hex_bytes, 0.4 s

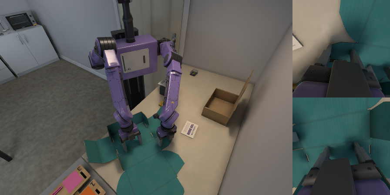R -114 707 383, 12 96 -23, -88 0 -47, 80. L 66 710 406, -5 100 -3, -89 -6 -46, 62. Base. Camera 725, -4 68 74, 100 6 0

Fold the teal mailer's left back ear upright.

80680480180080080024F8048F066E8008008005BE800800800
